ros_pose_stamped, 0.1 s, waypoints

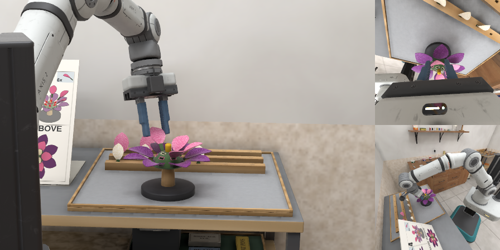R 511 -398 133, -33 -5 -94, 10 -99 1, 35. Camera -757 -1 464, 91 -34 -23, -34 -94 1
pose: {position: {x: 0.5108, y: -0.3976, z: 0.1334}, orientation: {x: 0.985, y: 0.049, z: -0.166, w: 0.015}}
gripper: {position: 0.0350}

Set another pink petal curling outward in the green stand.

pose: {position: {x: 0.5068, y: -0.3978, z: 0.1289}, orientation: {x: 0.985, y: 0.055, z: -0.161, w: 0.014}}
gripper: {position: 0.0320}
